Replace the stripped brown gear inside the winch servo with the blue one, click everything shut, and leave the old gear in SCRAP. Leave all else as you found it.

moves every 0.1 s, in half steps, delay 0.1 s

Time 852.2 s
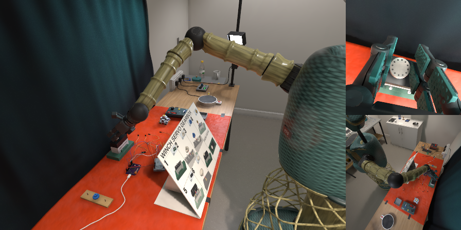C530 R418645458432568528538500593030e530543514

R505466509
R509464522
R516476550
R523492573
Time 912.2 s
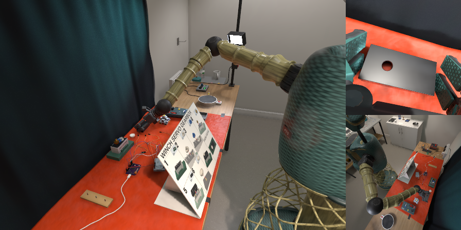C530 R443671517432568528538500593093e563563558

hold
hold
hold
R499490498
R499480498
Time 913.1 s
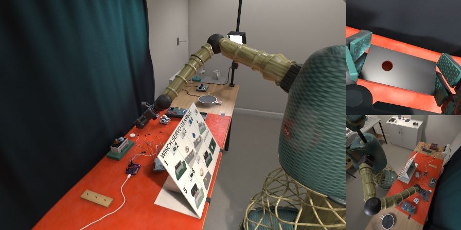C530 R443660517432568527537500593093e566558560

R489410472
R478420450
R468446426
R462470411
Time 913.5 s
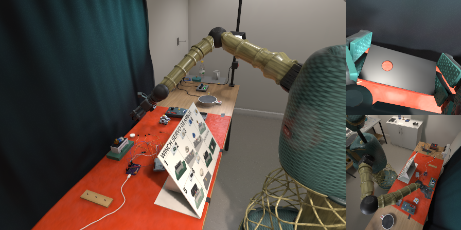C530 R439644507432568527537501593093e563548555

R460488406502500499500
R459496404
R459498404
R461500403
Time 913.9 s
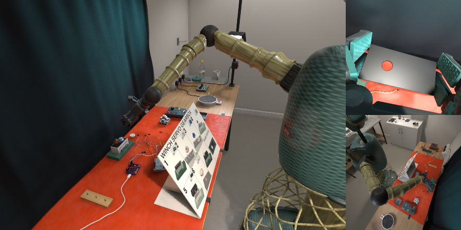C530 R430642487432568528538499593093e548545540

R461498403
R462498407
R467500420
R475502439
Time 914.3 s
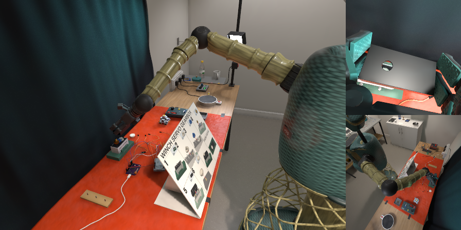C530 R421642468432568528538499593093e536545525

R484506463
R493512479
R497512490
R499508496
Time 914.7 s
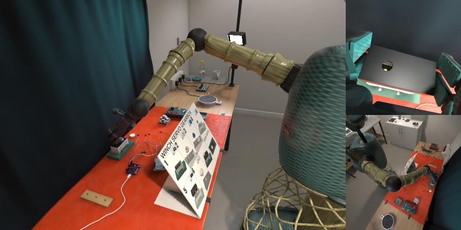C530 R419645462432568528538500593093e532547520

R500504500
hold
R502502499
hold
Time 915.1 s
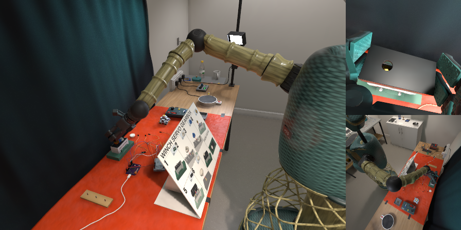C530 R419645462432568528537500593093e532547520

hold
R500498500
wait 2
R500524500
R498544501
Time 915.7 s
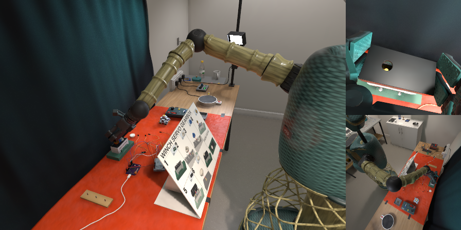C530 R419646462432568528537500593093e531548520

R498538501
R500516500
R502504499
R502500499
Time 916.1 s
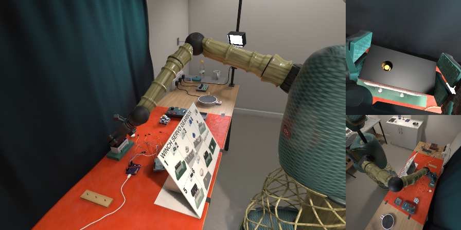C530 R419653463432568528537500593093e530551519

hold
hold
hold
R501500497
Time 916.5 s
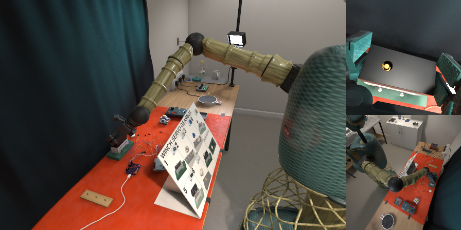C530 R419653463432568528538500593093e530551519

R499504498
R500506500
R500506500
R502506499
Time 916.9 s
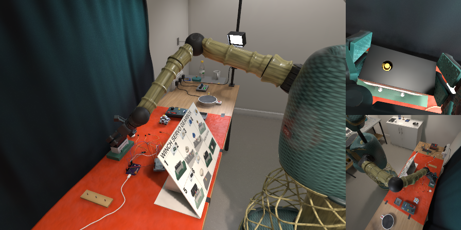C530 R419654463432568528537500593093e529552519

R502508499
R500508500
R500510500
R500510500
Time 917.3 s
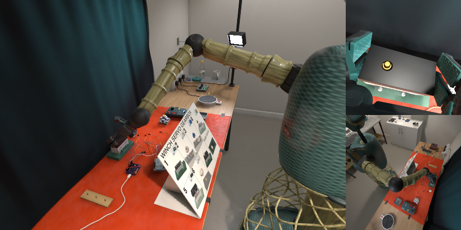C530 R419656463432568528538500593093e529553519

R500514500
R500518500
R500522500
R500526500
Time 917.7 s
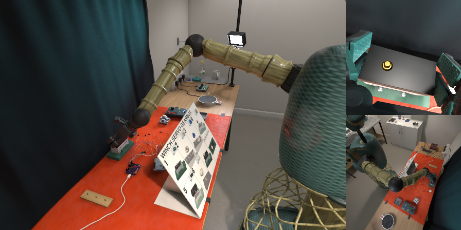C530 R419656463431567528538500593093e529554519

R500530500
hold
R498502501499500498500
hold
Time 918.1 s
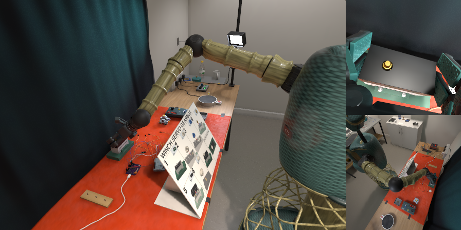C530 R419656463431567528538500593093e529554519

hold
hold
hold
hold
R499500498
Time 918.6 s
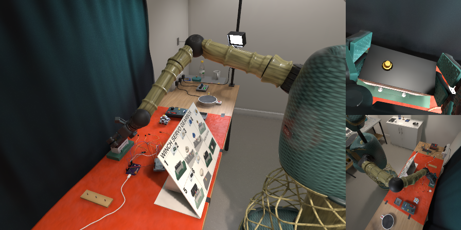C530 R419656463431567528538500593093e529554519

R499498498
hold
hold
R500498500499500496511
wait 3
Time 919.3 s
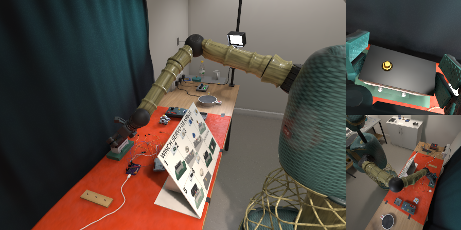C530 R419656463432568528538500593105e529553519

hold
hold
hold
R501476497
R502454499502500499496
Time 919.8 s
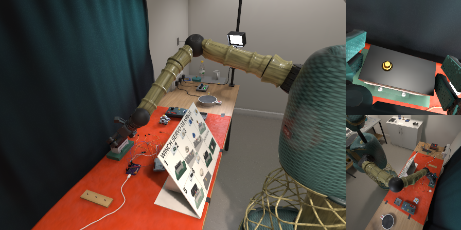C530 R419653463432568528538500593104e530552519

R505442509
R508446520500500500486
R516466545
R526488569500500500479
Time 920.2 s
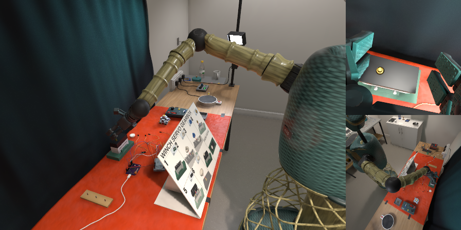C530 R421644468432568528538500593087e535546525

R532502588
R535512598500500500480
R534536590
R528558577500500500496
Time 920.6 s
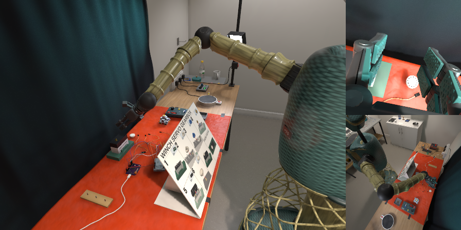C530 R428647487432568528537500593057e546548539

R517574547
R509574522
R504556507
R502534499
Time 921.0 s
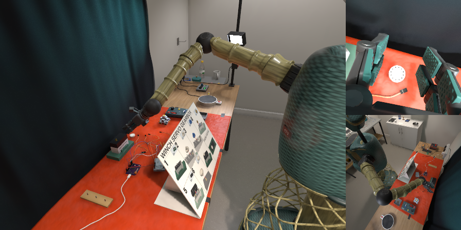C530 R431662494432568528537500593054e546556542

R501516497
R502510499
hold
R500500500
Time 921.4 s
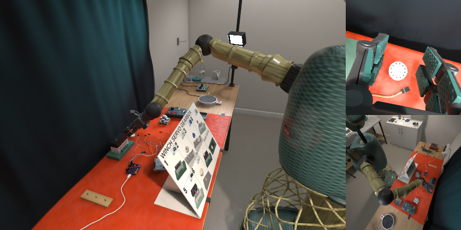C530 R431665494432568528537500593054e546558542

hold
hold
R499516498500500500490
R500530500
R500526500
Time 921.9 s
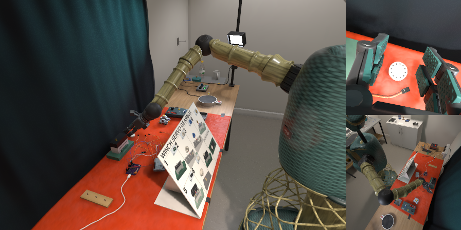C530 R431667494432568528537500593044e545560542

R500512500
hold
hold
R501498497500500500475
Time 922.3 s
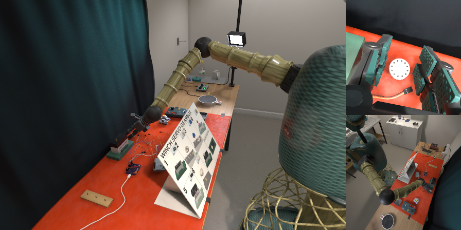C530 R431669494432568528537500593044e544561542

hold
hold
hold
hold
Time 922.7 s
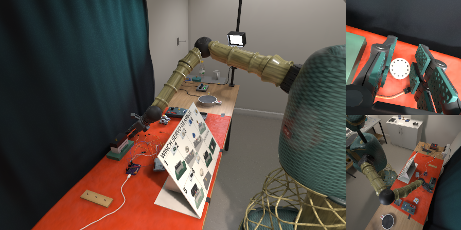C530 R431669494432568528538500593030e544560542

hold
R500492500
R500482500
R499466498
R499452498
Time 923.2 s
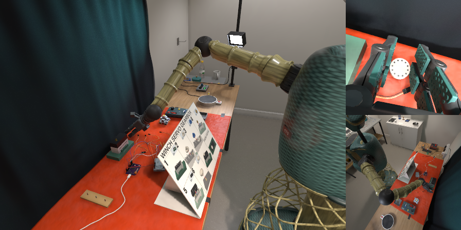C530 R431666494432568528537500593030e545558542

R499430496
R497412490
R493410471
R486422448
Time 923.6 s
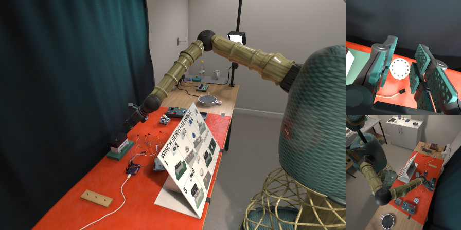C530 R430649491432568527537500593030e548549542

R474446424
R469470409
R470490403
R472498404
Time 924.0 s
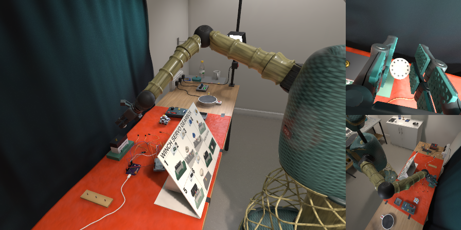C530 R423641471432568528538500593030e539544530

R474498416
R479500433
R488506456
R494512475
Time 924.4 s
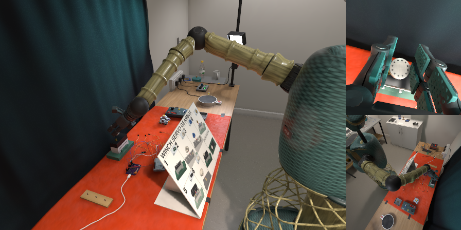C530 R419641459432568528538500593030e531545518

R496512489
R498510494
R499508498
hold
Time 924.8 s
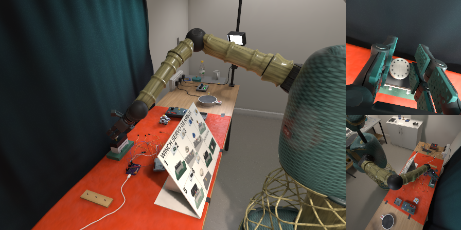C530 R418644457432568528538500593030e530546517

R502504499
R502502499
hold
hold
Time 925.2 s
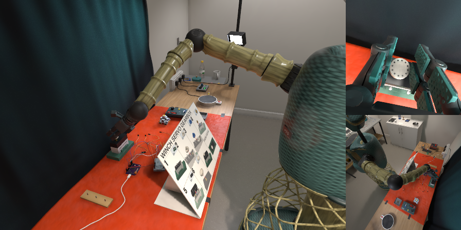C530 R418644457432568528537500593030e530546517

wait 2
R500502500
hold
R500504500
R502506499
R502508499
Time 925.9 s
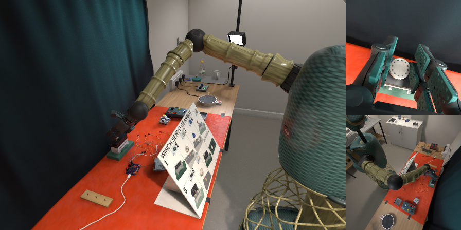C530 R418645458432568528538500593030e530547517

R500508500
R499508498
R499510498
R500510500
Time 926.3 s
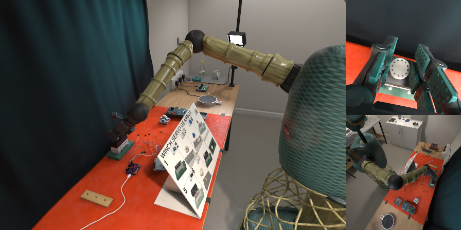C530 R418647458432568528538500593030e529548517

R500514500
R500520500
R500524500
R500526500
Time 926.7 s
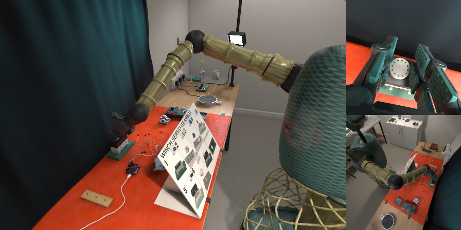C530 R419647457431567528538500593030e529548516

R500530500
R498504501500500500500
R498504501499500498500
hold
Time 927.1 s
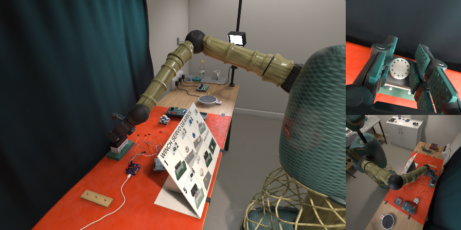C530 R418647457431567528537499593030e529548516

hold
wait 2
R500500500
hold
hold
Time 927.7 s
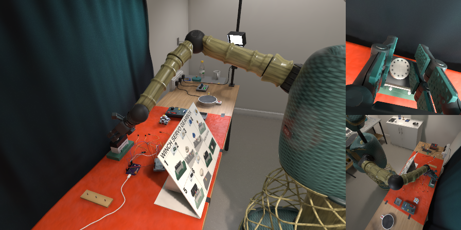C530 R418647458432567528538500593030e529548517

hold
hold
R500500500500500500520
hold
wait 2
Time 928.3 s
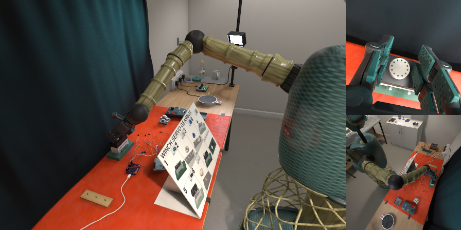C530 R418647458432567528538500593051e529548517

hold
hold
R501476497
R507450496499500498511
R524422490
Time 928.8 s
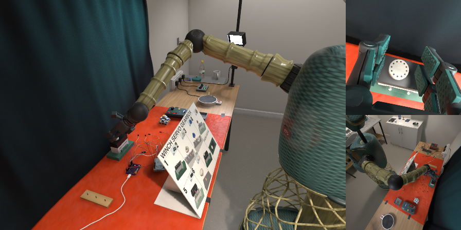C530 R420640457432568528538500593057e531545517

R541412485500500500517
R541418483
R533436485
R522460491
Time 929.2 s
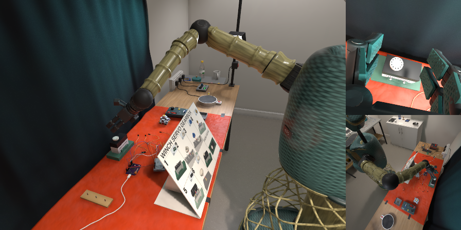C530 R427625454432568527537500593068e537535520

R513478494
R506492498
R502498499500502500503
hold
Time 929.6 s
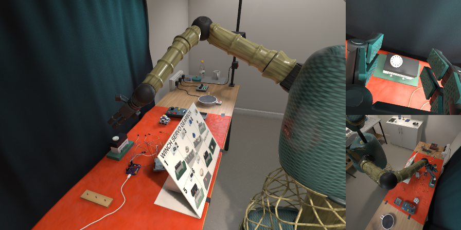C530 R429622454432568528538500593070e538533521

hold
hold
hold
hold
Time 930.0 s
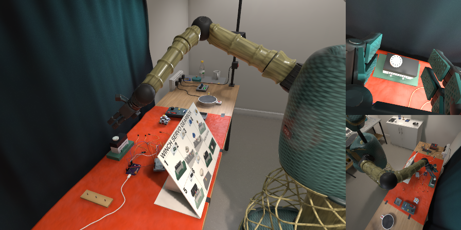C530 R429622454432568528538500592071e538533520

hold
hold
hold
hold
